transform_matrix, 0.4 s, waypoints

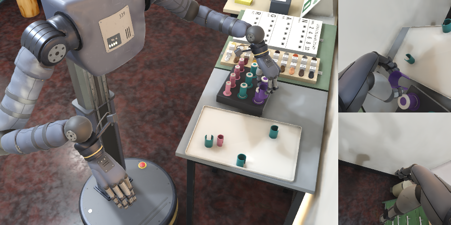R 405 -304 283, 0 0 -100, 100 0 0, 96, tips 15 -12 123, 21 106 124, 4 106 125, -13 107 122, -28 104 102. L 439 456 169, 1 1 -100, -97 23 0, 35, tips 15 -21 124, 24 -70 126, 6 -71 125, -10 -42 56, -22 -42 51. Base. Camera 946 -647 1234, -48 50 -72, 74 67 -3
right matrix: 0.000 1.000 -0.001 0.405 1.000 0.000 0.001 -0.304 0.001 -0.001 -1.000 0.283; gripper: 0.096; thumb: 0.015 -0.012 0.123; index: 0.021 0.106 0.124; middle: 0.004 0.106 0.125; ring: -0.013 0.107 0.122; little: -0.028 0.104 0.102
left matrix: -0.234 -0.972 0.006 0.439 -0.972 0.234 0.005 0.456 -0.006 -0.004 -1.000 0.169; gripper: 0.035; thumb: 0.015 -0.021 0.124; index: 0.024 -0.070 0.126; middle: 0.006 -0.071 0.125; ring: -0.010 -0.042 0.056; little: -0.022 -0.042 0.051
base: 0.000 0.000 0.000

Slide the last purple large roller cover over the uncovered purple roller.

right matrix: 0.000 1.000 0.000 0.405 1.000 0.000 0.000 -0.304 0.000 0.000 -1.000 0.283
left matrix: -0.168 -0.986 0.002 0.406 -0.986 0.168 0.001 0.493 -0.001 -0.002 -1.000 0.168; gripper: 0.020; thumb: 0.018 -0.052 0.115; index: 0.022 -0.054 0.121; middle: 0.006 -0.055 0.120; ring: -0.010 -0.042 0.057
